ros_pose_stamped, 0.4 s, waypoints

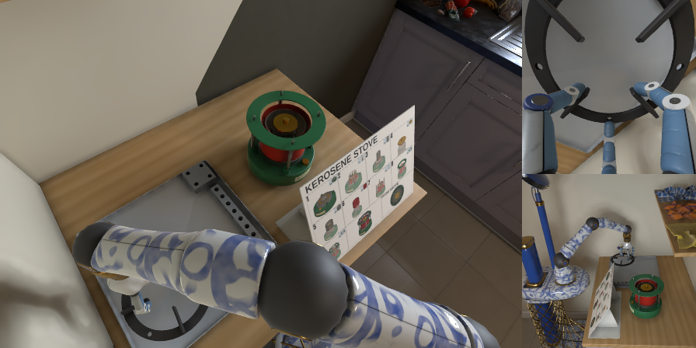R 521 351 935, 0 1 -100, -12 99 1, 79, tips 0 -46 146, 42 24 147, -41 24 146. Base. Camera 264 264 1636, 39 -37 -84, -62 -78 5
pose: {position: {x: 0.5206, y: 0.3515, z: 0.9351}, orientation: {x: -0.061, y: 0.998, z: 0.004, w: 0.003}}
gripper: {position: 0.0789}
thumb: {thumb_x: 0.0000, thumb_y: -0.0464, thumb_z: 0.1464}
index: {index_x: 0.0415, index_y: 0.0244, index_z: 0.1469}
middle: {middle_x: -0.0410, middle_y: 0.0244, middle_z: 0.1462}
base: {forward: 0.0000, left: 0.0000, turn_left: 0.000}

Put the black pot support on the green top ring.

pose: {position: {x: 0.5348, y: 0.2619, z: 1.0189}, orientation: {x: 0.186, y: 0.982, z: 0.001, w: -0.001}}
gripper: {position: 0.0647}
thumb: {thumb_x: 0.0000, thumb_y: -0.0274, thumb_z: 0.1418}
index: {index_x: 0.0165, index_y: 0.0084, index_z: 0.1399}
middle: {middle_x: -0.0174, middle_y: 0.0107, middle_z: 0.1405}
